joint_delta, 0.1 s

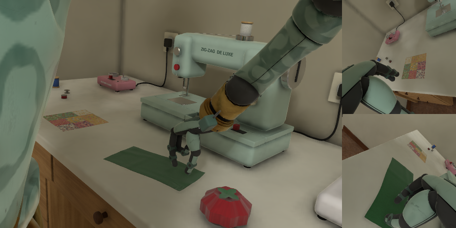R joints 86 60 46 91 -42 -12 -57, 386 -232 37, -5 4 -100, 72 70 -1, 13, tips 13 21 105, 13 57 105, 5 37 63. L joints 145 -10 12 111 72 9 -58, 449 92 224, 0 0 -100, -100 0 0, 81, tips 13 10 103, 18 -89 104, 3 -89 105. Torso joints 716. Camera -166 -203 319, 95 0 -31, 3 -100 8

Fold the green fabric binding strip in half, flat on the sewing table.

R431502611423522384394501t500499500i500500500m500500500 L499501500500499500500500
